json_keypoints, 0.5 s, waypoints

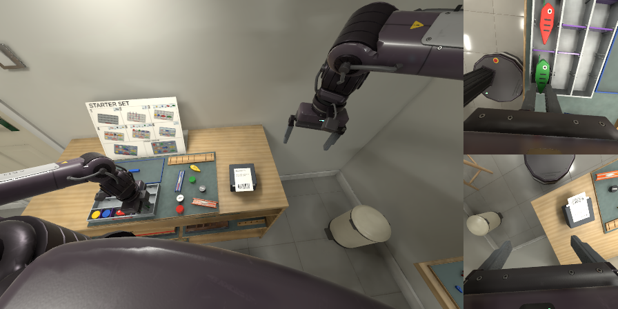R 496 -127 1187, 0 0 -100, 0 100 0, 110. L 263 412 908, 0 0 -100, 94 34 0, 15. Base. Camera 127 19 1553, 59 14 -80, 23 -97 0
{"right": {"points": [496.4, -127.1, 1307.1, 496.1, -192.3, 1187.2, 496.1, -62.3, 1187.0]}, "left": {"points": [263.1, 412.0, 1027.9, 279.8, 417.9, 907.9, 246.5, 405.8, 907.9]}, "base": [0.0, 0.0, 0.000]}

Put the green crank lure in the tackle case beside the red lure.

{"right": {"points": [496.3, -127.1, 1307.3, 496.0, -192.2, 1187.4, 496.0, -62.2, 1187.3]}, "left": {"points": [262.9, 411.5, 1001.0, 276.9, 416.2, 881.0, 248.7, 406.2, 881.0]}}
